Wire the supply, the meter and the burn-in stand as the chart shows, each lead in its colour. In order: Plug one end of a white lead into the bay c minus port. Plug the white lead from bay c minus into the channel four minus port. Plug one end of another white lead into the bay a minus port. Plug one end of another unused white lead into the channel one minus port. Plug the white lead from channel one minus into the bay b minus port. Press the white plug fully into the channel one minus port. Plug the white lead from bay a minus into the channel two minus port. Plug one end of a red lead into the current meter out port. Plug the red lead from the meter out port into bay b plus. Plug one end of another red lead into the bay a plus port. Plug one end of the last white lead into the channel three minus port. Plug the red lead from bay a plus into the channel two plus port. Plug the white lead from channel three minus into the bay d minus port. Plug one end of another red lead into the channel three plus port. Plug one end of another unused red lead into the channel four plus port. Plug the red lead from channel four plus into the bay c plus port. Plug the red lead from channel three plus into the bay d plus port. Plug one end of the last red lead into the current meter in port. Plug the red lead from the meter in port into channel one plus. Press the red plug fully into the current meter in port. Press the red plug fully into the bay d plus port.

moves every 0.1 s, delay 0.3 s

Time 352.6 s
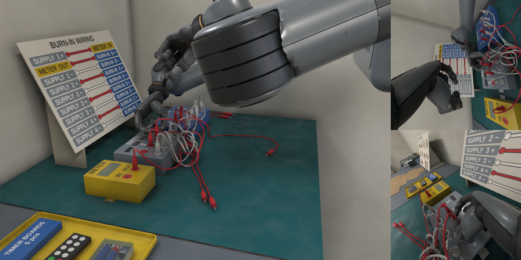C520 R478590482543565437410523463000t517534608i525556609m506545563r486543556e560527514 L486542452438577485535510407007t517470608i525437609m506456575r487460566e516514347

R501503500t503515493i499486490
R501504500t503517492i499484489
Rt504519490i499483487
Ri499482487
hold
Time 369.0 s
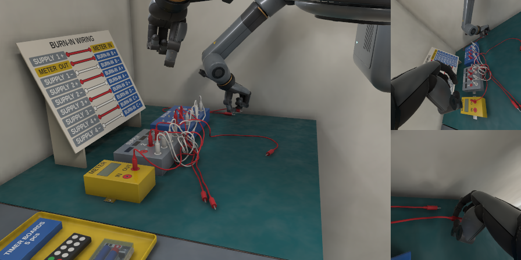C520 R546597561506599510587489548000t516534607i525554609m506545564r487542557e580488542 L490530427485599505521508403007t517470608i525437609m506456575r487460566e532492318

R507496479499519501500
R506496476498519501500
R505497473498519501500
R504497469498518501500e503498501
R503497466498516501500e500498500
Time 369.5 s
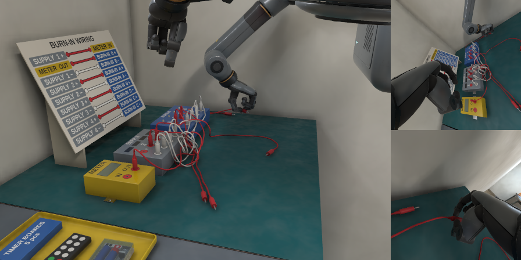C520 R550595549507600507599493514000t516534607i525554609m506545564r487542557e583488544 L490530427485599505521508403007t517470608i525437609m506456575r487460566e532492318

R502497462498514501500
R501498459498512501500
R499499458498509501500
R497499457498506501500
R496499457498505500500
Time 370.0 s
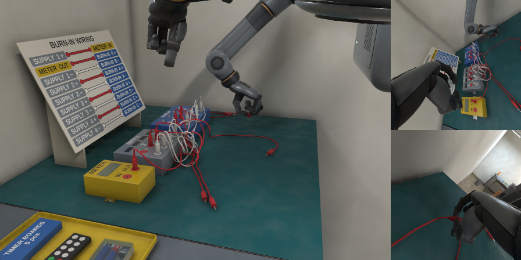C520 R552594530506600503599495485000t516534607i525554609m506545564r487542557e584488544 L490530427485599505521508403007t517470608i525437609m506456575r487460566e532491318

R495499457498504500500
R494500457499503500500
R494500457500503500500
R495500457t505511495m500500499r500501500e481503489
R495500457499502500500
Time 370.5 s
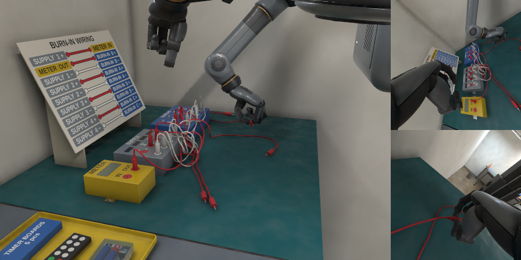C520 R549593506505600500597495476000t516534607i525554609m506545564r487542557e579491541 L490530427485599505521508403007t517470608i525437609m506456575r487460566e532491318

R496499457
R497500457
R498500457500499500500
R498501457
R498501457500499500500
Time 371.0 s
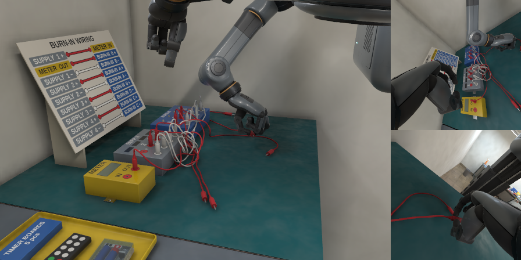C520 R547593483505600500596495474000t517534607i525554609m506545563r486543557e568494534 L490530427485599505521508403007t517470608i525437609m506456575r487460566e532492318

R498501457499499500500
R498502457499498500500
R498503457500498500500
R498502457500498500500
R499502457
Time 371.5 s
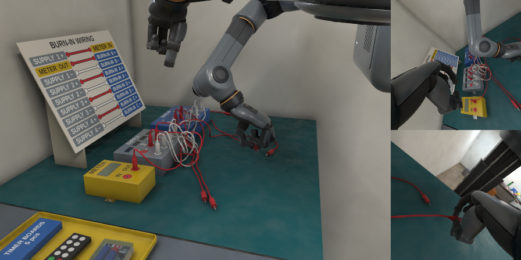C520 R546594459505600500597495476000t517534607i525554609m506545563r486543557e556500523 L490530427485599505522508403007t517470608i525437609m506456575r487460566e532492318

R499503457499499500500
R499503458499498500500
R500503460
R500503462
R500503465
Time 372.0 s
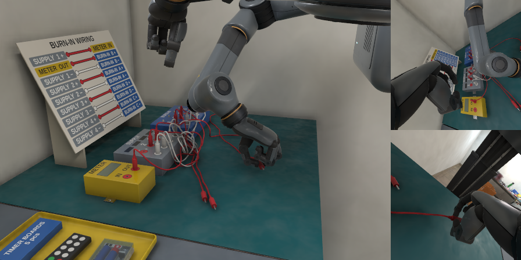C520 R545596436506600500598495480000t517534607i525554609m506545563r486543557e547506506 L490530427485599505522508403007t517470608i525437609m506456575r487460566e532492318

R500503467
R500504469
R500505471
R501505474
R501505476
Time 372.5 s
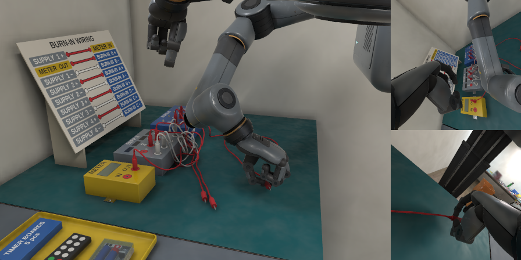C520 R546598417505600500598495480000t517534607i525554609m506545563r486543557e544511491 L490530427485599505521508403007t517470608i525437609m506456575r487460566e532492318

R501505479
R501505481
R501505481
R500505481
R501506481
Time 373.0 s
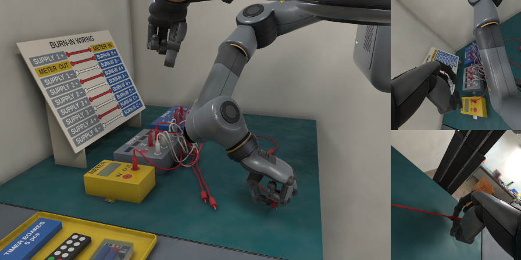C520 R546600405505600500598495480000t517534607i525554609m506545563r486543557e543515479 L490530427485599505521508403007t517470608i525437609m506456575r487460566e532492318

R501506483e505511483
R501504488e506513490
R500502493500500500500e505509494
R501501497e503506496
R500501499e502505499
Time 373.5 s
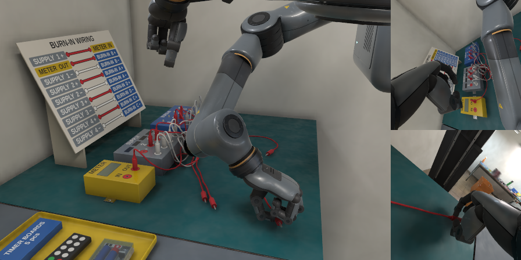C520 R546603395505600500598495480000t517534607i525554609m506545563r486543557e546520470 L490530427485599505521508403007t517470608i525437609m506456575r487460566e532492318

Re501503500
hold
hold
hold
hold
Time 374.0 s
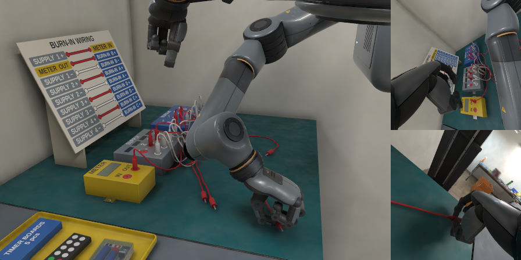C520 R546604394505600500598495480000t517534607i525554609m506545563r486543557e547522469 L490530427485599505521508403007t517470608i525437609m506456575r487460566e532491318

hold
R500502500
R500504500
R501505500
R500505500
R500504500
R500503500
R500504500
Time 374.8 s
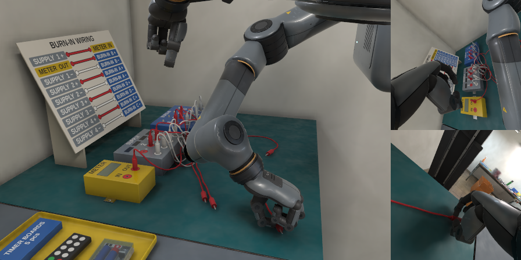C520 R546606394505600500598495480000t517534607i525554609m506545563r486543557e547523468 L490530427485599505521508403007t517470608i525437609m506456575r487460566e532491318

R500504500
R500503501
R500500500
hold
R500500500
hold
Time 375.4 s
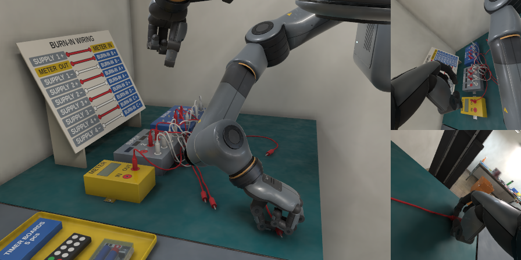C520 R546607394505600500598495480000t517534607i525554609m506545563r486543557e548524468 L490530427485599505521508403007t517470608i525437609m506456575r487460566e532491318

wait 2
R500499501t501506498i499494496
R500499501500499501500t500499500i500499500e501502503
R500497501497499501500i500501500
R500495501494500500500t500498500i500502500
R500493501490500500500t500498500i500502500
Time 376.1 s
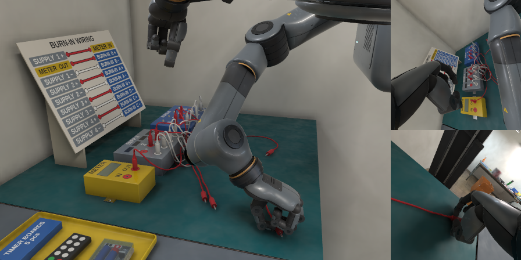C520 R546607394505600500598495480000t517534607i525554609m506545563r486543557e548524468 L490530427485599505521508403007t517470608i525437609m506456575r487460566e532491318

R500491501486500500500t500498500i500503500
R500489502484500499500t501496500i501507499m500499504r500499504
R499488503482500499500t501498500m500500506r500499505
R500488503481500500500t500500501m500500506r500499505
R500488503481500500500i500501500m500500506r500499505
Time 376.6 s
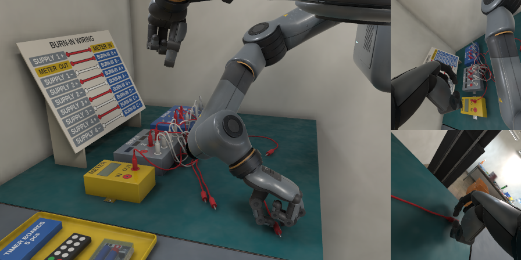C520 R546603394505598483598492482004t517531607i525558609m506545563r486543557e548526479 L490530427485599505521508403007t517470608i525437609m506456575r487460566e532491318

R500488503482500499500m500500505r500499505
R500488503481500499500m500499504r500499504
R500489503481500500500
R500490503482500500500m500500501
R500491502486500499500
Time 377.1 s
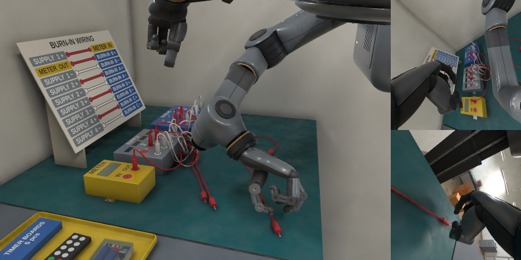C520 R546596394506587450598485486007t517530608i525563609m506544573r487541565e554532494 L490530427485599505521508403007t517470608i525437609m506456575r487460566e532491318

R500494501490500499500
R500497501494500500500
hold
R500499500
hold
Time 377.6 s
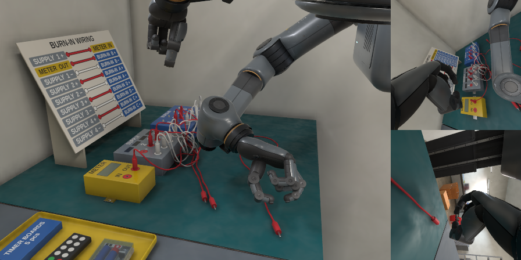C520 R546591394507570429598480490007t517530608i525563609m506544575r487540567e560537500 L490530427485599505521508403007t517470608i525437609m506456575r487460566e532491318

hold
R500508499500499500500
R500517498500498500500
R500525497500498500500
R499528497500498500500
R500525498
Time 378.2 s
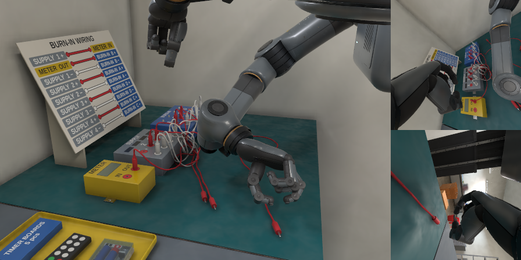C520 R546594394508569428598480492007t517530608i525563609m506544575r487540567e561539498 L490530427485599505521508403007t517470608i525437609m506456575r487460566e532492318

R500517499
R500510500501500500500
R500506501
R500503500
hold
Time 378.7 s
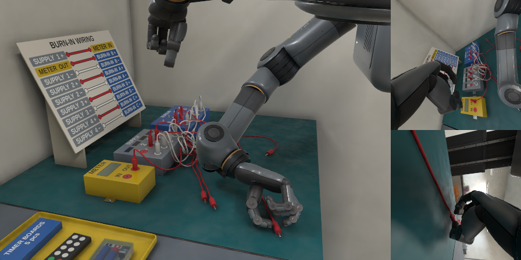C520 R546605393510569429598480494007t517530608i525563609m506544575r487540567e562542492 L490530427485599505521508403007t517470608i525437609m506456575r487460566e532491318

Rt501499500
hold
Rt501502500i500498500
R500503500t501504500i500496500
hold
R500504501t501503500i500496500
Ri499496501
Rt500502500
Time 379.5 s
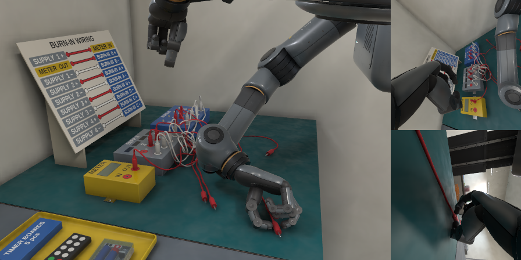C520 R546605393510570429598480494004t517532607i525562608m506544575r487540567e562542492 L490530427485599505521508403007t517470608i525437609m506456575r487460566e532491318

R498503501t500503500i500496500
R498500500t500500501i500495500
R498495500t500499500i500499500
R499489500t501505497i500496497m500500499r500500499
R500486500t502511494i500493495m500500497r500500497
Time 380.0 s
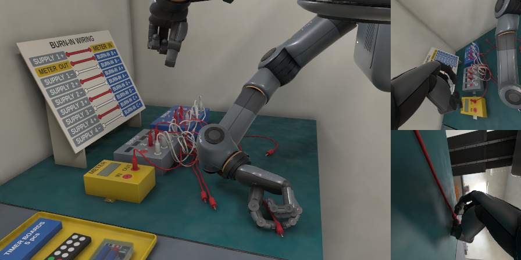C520 R547605393510570429598480494000t517535608i525559609m506544575r487540567e562542492 L490530427485599505521508403007t517470608i525437609m506456575r487460566e532492318

R500491500t501507497i499495498
R500496500m500500497r500500497
Ri500494497m500500497r500500497
Rm500500497r500500497
R500499501t502508497i499492496m500500497r500500497
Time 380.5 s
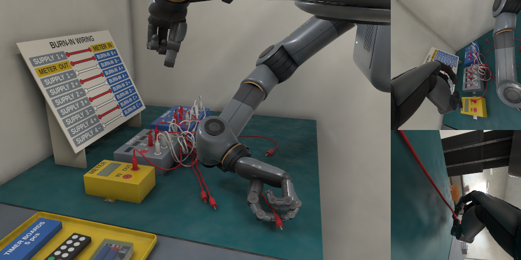C520 R546600393510570429598480494000t517536607i525558609m506544572r487540564e561541494 L490530427485599505521508403007t517470608i525437609m506456575r487460566e532491318

R499497505501501500500t502510496i499491495m500500497r500500497
R497493511502502500500m500500497
R493486521504504500500i499490494m500500497r500501498
R489480530507507500500t503510495m500500497
R487478536509510499500t503511494i499489493m500501498r500501499
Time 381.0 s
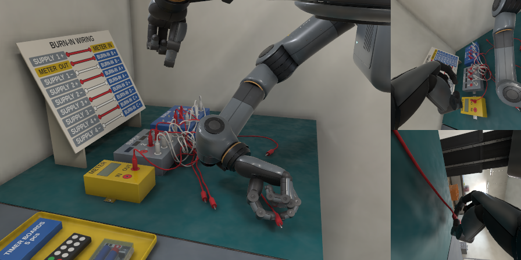C520 R546599394509571430598480493000t516536607i525558609m506544567r487540559e561539497 L490530427485599505521508403007t517470608i525437609m506456575r487460566e532491318

R487478537510513499500t503510495i499490494r500501499
R488480534510514499500t503511494i499489493r500501499
R489483531511515498500r500501499
R490487526510515497500t503511495i499489494
R491489522509516497500
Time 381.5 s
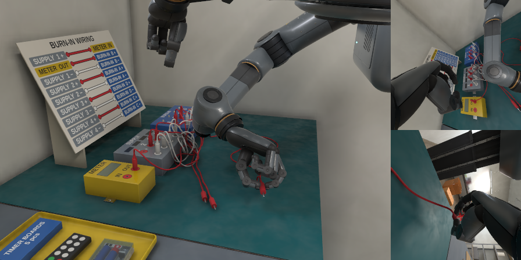C520 R539589412497580441594483472000t516536607i525558609m506545564r487542557e563529515 L490530427485599505521508403007t517470608i525437609m506456575r487460566e532491318

R493492519509516496500
R494493517509516496500t503510495i499490494
R494493515508517496500
R494493514507517495500t503512494i499489493
R495494514507517495500t503510495i499490494
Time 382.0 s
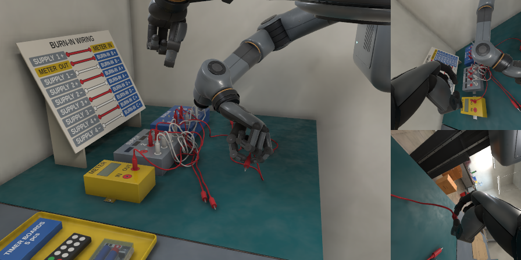C520 R534584425487590459581485443000t516536608i525558609m506545564r486543556e566520526 L490530427485599505521508403007t517470608i525437609m506456575r487460566e532491318

R495494514507517495500
R495495513506517494500
R495495512506516494500
R495495513506517493500
R495495513505517493500t503512494i499489493
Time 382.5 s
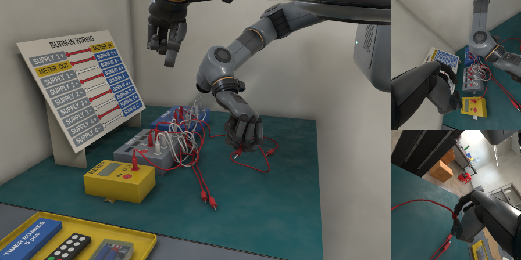C520 R530581434485596477557489419000t517536608i525558609m506545564r486543556e569512532 L490530427485599505521508403007t517470608i525437609m506456575r487460566e532491318

R494495513504517493500t503510495i499490494
R494495512504517493500
R495495513503517492500
R494495513503517492500
R493496514503517492500
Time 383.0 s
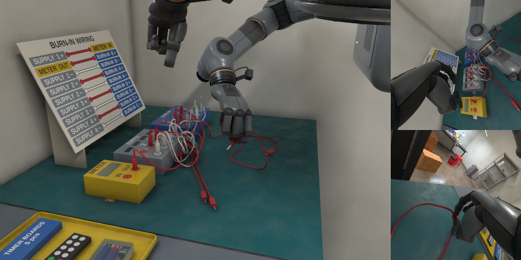C520 R527578441493599490527493404000t517536608i525558609m506545564r486543556e571506535 L490530427485599505521508403007t517470608i525437609m506456575r487460566e532491318

R493496514502517492500
R492495515501517492500
R492495517501516491500
R490495518501516491500
R489494520500517491500
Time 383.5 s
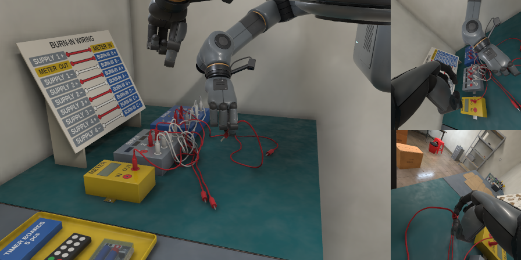C520 R524576449506600496494496400000t517536608i525558609m506545564r486543556e574501538 L490530427485599505521508403007t517470608i525437609m506456575r487460566e532492318

R485493524499517491500
R482492528498516491500
R478492532498515491500
R474491535498515491500
R470491536497515491500
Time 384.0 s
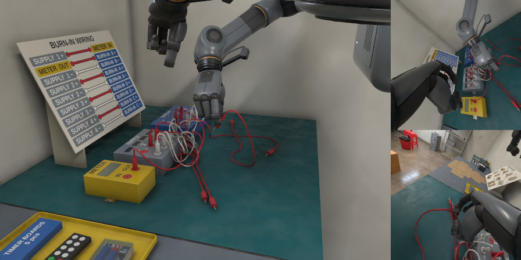C520 R518573460522597492463501407000t517536608i525558609m506545564r486543556e578498541 L490530427485599505521508403007t517470608i525437609m506456575r487460566e532491318

R468492536496515491500
R468494534496515491500
R470496531496516491500
R473498525495516492500t503512494i499489493
R476500520494515492500t503510495i499490494
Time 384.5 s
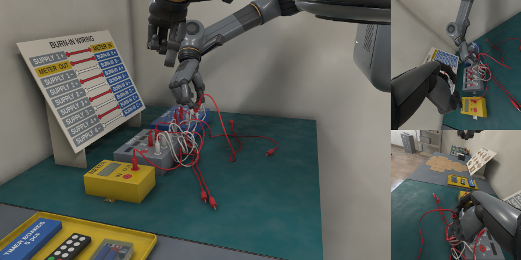C520 R503569479535591479439505421000t517536608i525558609m506545564r486543556e577498540 L490530427485599505521508403007t517470608i525437609m506456575r487460566e532491318

R478502517493516492500t503513493i499488492
R481504514493516492500t503510495i499490494
R482506513493515493500t503513493i499488492
R483508512493515494500t503512494i499488493m500500499
R485513510494513495500i499489493
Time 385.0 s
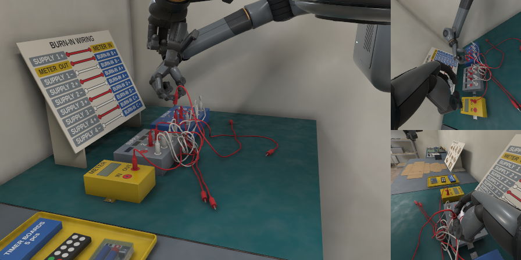C520 R489568490540582458419510442000t517536608i525558609m506545564r486543556e572503536 L490530427485599505522508403007t517470608i525437609m506456575r487460566e532491318

R488519507495511496500t503511495
R492524503497507498500t503511494
R496526501499504500500t503510495i499490494
R498520500t503511494i499489493
R499512500t503510495i499490494
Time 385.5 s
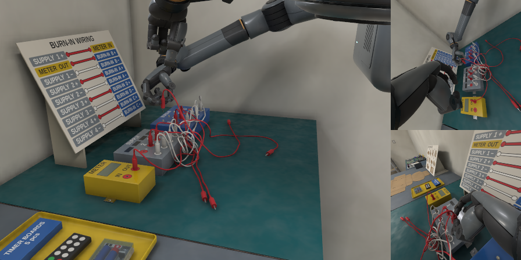C520 R481575494536572440409513461000t516536608i525558609m506545563r486543556e568512531 L490530427485599505521508403007t517470608i525437609m506456575r487460566e532491318

R500505499501500500500
R500502499
R500500500
hold
hold
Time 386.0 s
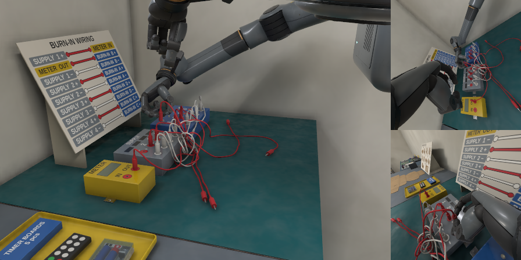C520 R480583494535572440408513463000t517536608i525558609m506545563r486543556e567515529 L490530427485599505521508403007t517470608i525437609m506456575r487460566e532491318

hold
R500500500
R501503500
R502507500501500500500
R503509500501500499500
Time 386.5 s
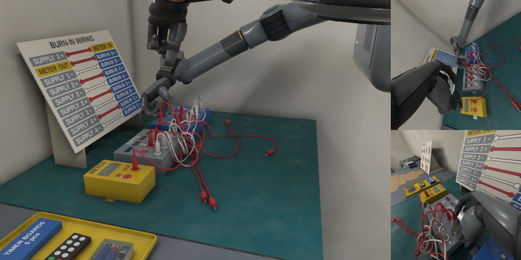C520 R480583494534572440408513463000t517536608i525558609m506545563r486543556e567515529 L490530427485599505521508403007t517470608i525437609m506456575r487460566e532492318

R502509500501500499500m500500501
R502509500t503509495
R501509499t503509496
R501508500
R500506500
